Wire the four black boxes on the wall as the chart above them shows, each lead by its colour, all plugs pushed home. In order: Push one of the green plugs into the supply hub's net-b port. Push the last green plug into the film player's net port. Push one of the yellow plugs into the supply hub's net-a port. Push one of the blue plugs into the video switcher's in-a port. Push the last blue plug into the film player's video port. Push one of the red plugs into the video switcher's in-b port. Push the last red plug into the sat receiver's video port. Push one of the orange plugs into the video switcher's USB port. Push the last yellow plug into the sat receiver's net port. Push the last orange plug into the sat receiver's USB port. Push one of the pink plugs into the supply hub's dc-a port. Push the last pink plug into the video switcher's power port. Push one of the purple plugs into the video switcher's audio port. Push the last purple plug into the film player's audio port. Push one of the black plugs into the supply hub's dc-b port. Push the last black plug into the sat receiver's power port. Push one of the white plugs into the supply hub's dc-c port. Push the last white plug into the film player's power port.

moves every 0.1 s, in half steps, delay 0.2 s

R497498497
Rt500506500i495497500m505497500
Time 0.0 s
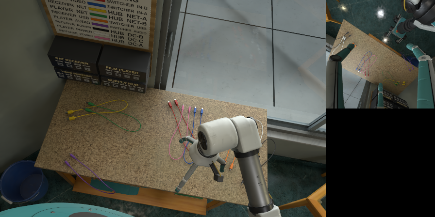C564 R544725308500600500401500511175t500404700i583548700m417548700e579694237

Rt500512500i490494500m510494500
Rt500512500i490494500m510494500
Rt500511500i491495500m509495500
Rt500511500i490495500m510495500
Rt500511500i490495500m510495500
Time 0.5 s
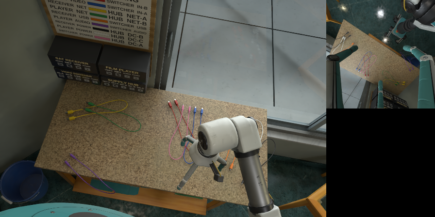C564 R544725308500600500401500511154t500417700i573542700m427542700e579694237

Rt500511500i491495500m509495500
Rt500511500i491494500m509494500
Rt500511500i491494500m509494500
Rt500511500i490494500m510494500
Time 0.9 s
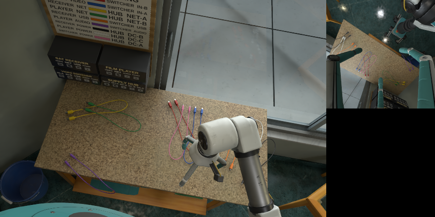C564 R544725308500600500401500511127t500431700i561535700m439535700e579694237

Rt500511500i490494500m510494500
Rt500511500i490494500m510494500
Rt500511500i490494500m510494500
Rt500512500i490494500m510494500
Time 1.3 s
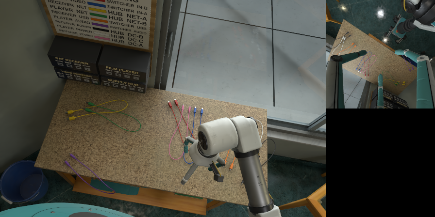C564 R544725308500600500401500511097t500446700i548528700m452528700e579694237

Rt500512500i490494500m510494500
Rt500512500i489494500m511494500
Rt500512500i489494500m511494500
Rt500513500i489494500m511494500
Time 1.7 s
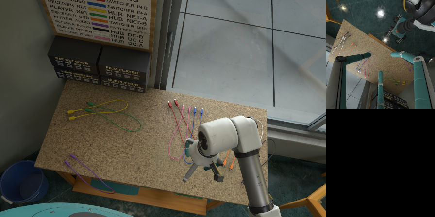C564 R544725308500600500401500511068t500461700i536520700m464520700e579694237

Rt500513500i489494500m511494500
Rt500513500i489494500m511494500
Rt500506500i489494500m511494500
Rt500505500i495497500m505497500
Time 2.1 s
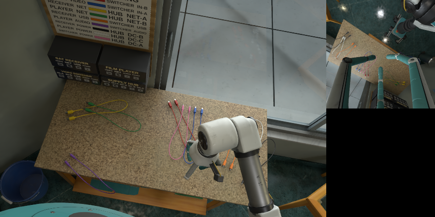C564 R544725308500600500401500511036t500478700i522513700m478513700e579694237

Rt500503499i498499499m502499499
Rt500511497i490494496m510494496
Rt500501500i498499500m502499500
hold
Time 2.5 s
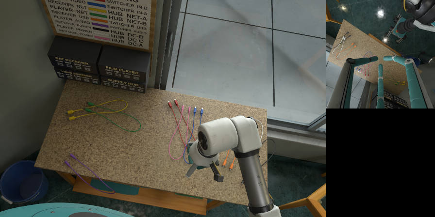C564 R544725308500600500401500511019t500485699i514508699m486508699e579694237

hold
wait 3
R496496496
R493496496
hold
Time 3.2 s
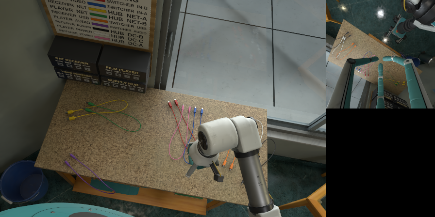C564 R544725308500600500401500511016t500486700i512507700m488507700e579694237

hold
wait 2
R498494496
R497486494e506494500
R498474493e506484497
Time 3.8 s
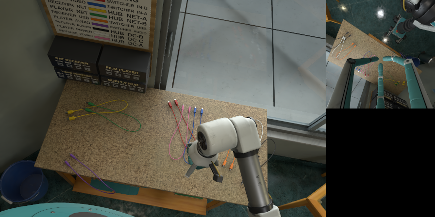C564 R544725308500600500401500511016t500486700i512507700m488507700e579694237

R495462493501500499500e506470497
R495452493e506460497
R496442496e503454500
R497432497e500452503
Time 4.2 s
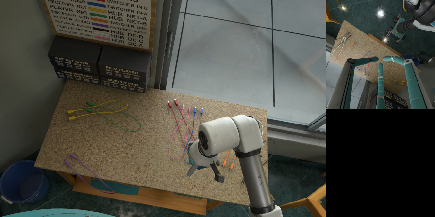C564 R544721307500600500401500511016t500486700i512507700m488507700e579691236

R497434497e500452506
R497440497e503454503
R496446499e506454503
R497448500e507454501
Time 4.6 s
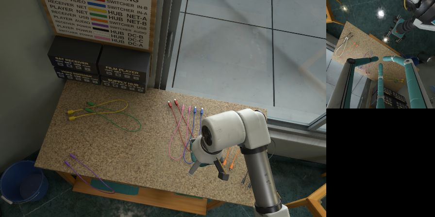C564 R544710307500600500401500511016t500486700i512507700m488507700e578682236

R497446500e507452501
R497442500e504452501
R496444499e504454501
R496446499e504454501
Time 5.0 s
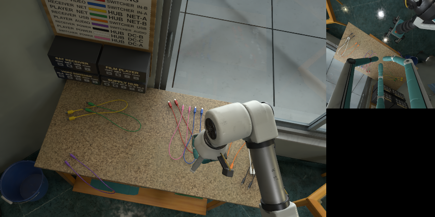C564 R544701307500600500401500511016t500486700i512507700m488507700e578673237

R497448500e506454500
R499446499e506452500
R499448499501500501500e507452498
R497448497e507454498
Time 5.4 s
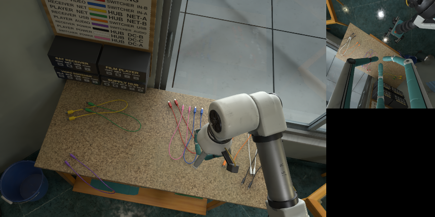C564 R544691307500600500401500511016t500486700i512507700m488507700e578664237

R497450500e506456500
R497450500e504456501
R497452500e504456501
R496454499e506456500
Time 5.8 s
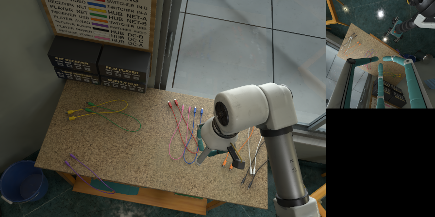C564 R544683307500600501401499511016t500486700i512507700m488507700e578655237

R496454499e507456501
R496454499e507456501
R496460499e511458499
R497470497e511466499
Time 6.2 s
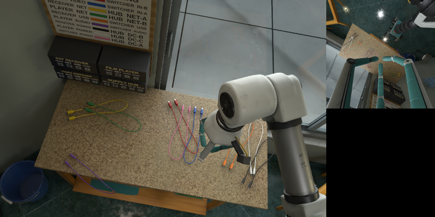C564 R544675308500600501401499511016t500486700i512507700m488507700e578646237

R497482497e510482498
hold
hold
hold
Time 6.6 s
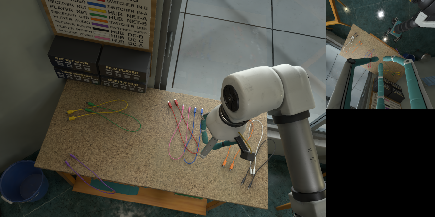C564 R544669308500600501401499511016t500486700i512507700m488507700e579640237

hold
B501501500
B504507500
B510518500
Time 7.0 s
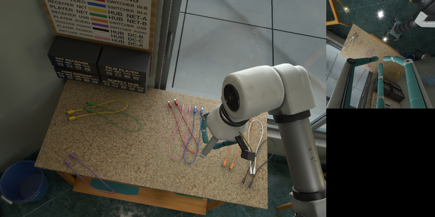C564 R544669308500600501401499511016t500486700i512507700m488507700e579640237

B517529500
B523539500
B528547500
B531552499
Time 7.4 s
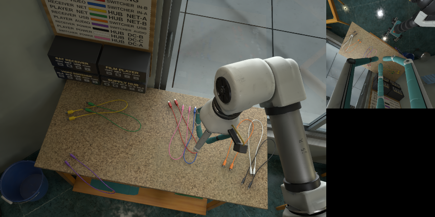C564 R538669313499600501401499511016t500486700i512507700m488507700e571639242

B533554499
B533554500
B532552500
B529547500
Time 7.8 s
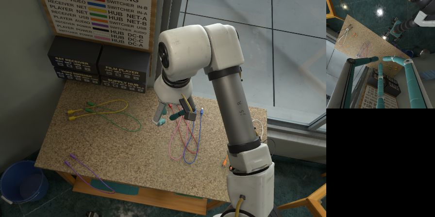C564 R513669330500600501401500511016t500486700i512507700m488507700e550639258

B525541500
B520533500
R508498491500500500500 B515524500
R507498493 B508513500
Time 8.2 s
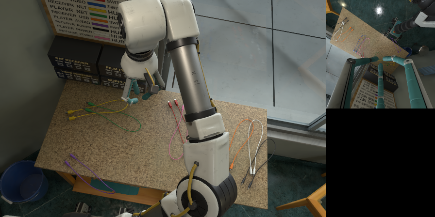C564 R495669344500600501401500511016t500486700i512507700m488507700e533640272

hold
hold
hold
hold
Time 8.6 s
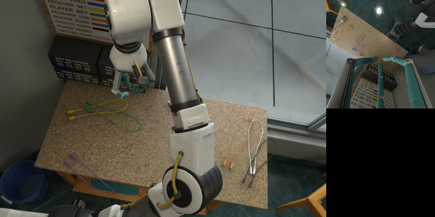C564 R491669347500600500401500511016t500486700i512507700m488507700e527640276

hold
hold
hold
hold
